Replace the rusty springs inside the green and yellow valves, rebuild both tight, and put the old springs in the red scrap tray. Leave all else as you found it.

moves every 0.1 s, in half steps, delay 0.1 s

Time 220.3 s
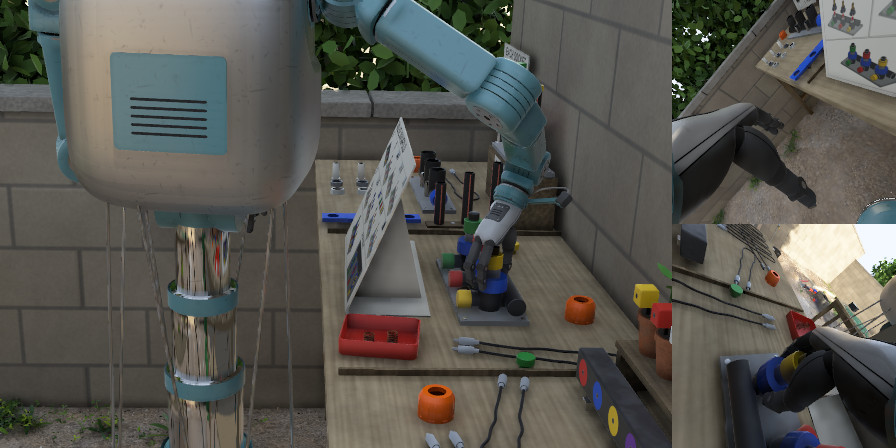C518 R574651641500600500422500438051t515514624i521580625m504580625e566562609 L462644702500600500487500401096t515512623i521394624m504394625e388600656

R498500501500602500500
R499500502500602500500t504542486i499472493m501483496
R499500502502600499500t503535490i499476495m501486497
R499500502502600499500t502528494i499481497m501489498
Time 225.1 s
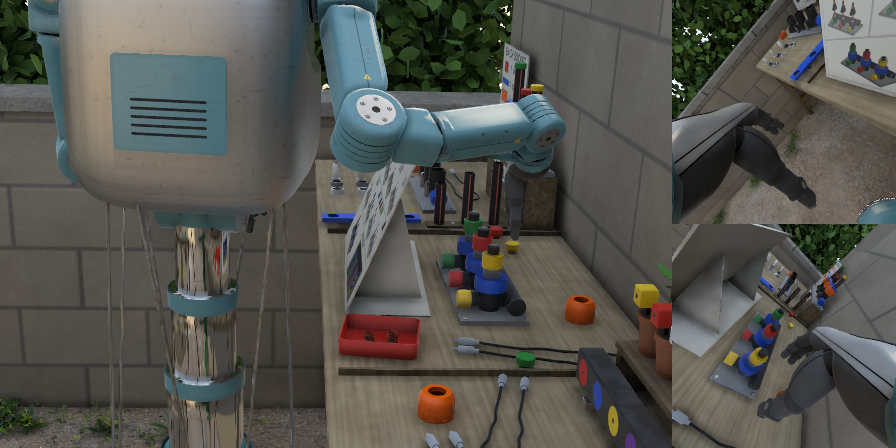C518 R578619622500600500515500599076t515501624i521592626m504592626e513569571 L462644702500600500487500401096t515512623i521394624m504394625e388600656

hold
hold
hold
hold
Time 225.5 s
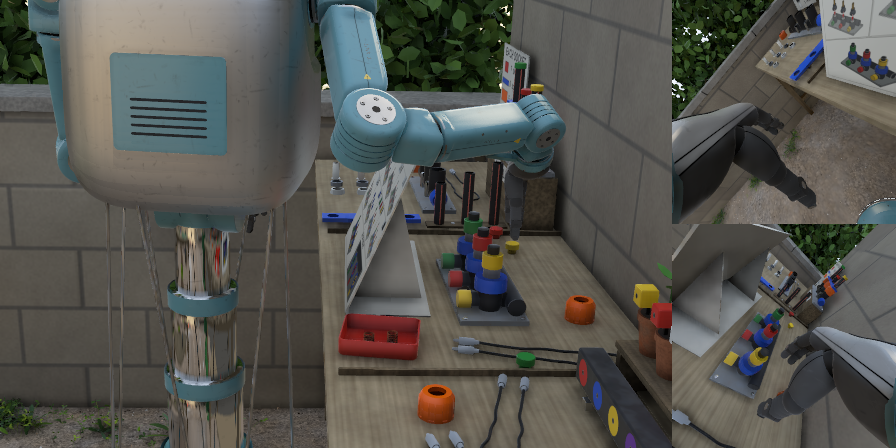C518 R578619622500600500515500599076t515501624i521592626m504592626e513569571 L462644702500600500487500401096t515512623i521394624m504394625e388600656

done
